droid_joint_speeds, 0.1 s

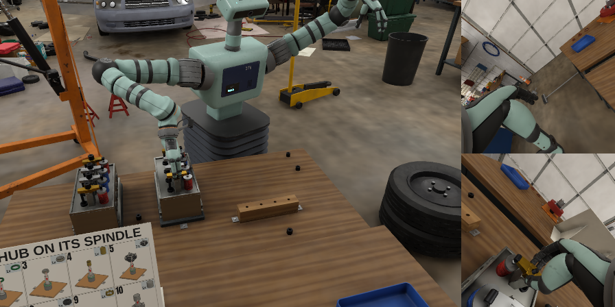R joints 118 124 -123 130 -139 64 -133, 399 -463 178, 0 0 -100, 91 -41 0, 17, tips 13 23 104, 20 52 105, 6 53 105. L joints 127 88 -66 92 142 -124 79, 458 316 536, 0 0 -100, -100 0 0, 81, tips 13 10 103, 18 -89 104, 3 -90 105. Torso joints 216. Base. Camera 1261 -844 834, -70 48 -53, 57 82 -1

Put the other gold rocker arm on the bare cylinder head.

[-0.02, -0.03, -0.03, -0.01, -0.03, -0.04, 0.06, 0.97, 0.000, 0.000, 0.000, 0.000, 0.000, 0.000, 0.000, 0.000, 0.000, 0.00, 0.00, 0.00, 0.00, 0.00, 0.00, 0.00, 0.00, 0.000, 0.000, 0.000, 0.000, 0.000, 0.000, 0.000, 0.000, 0.000, 0.000, 0.000, 0.000, 0.00]
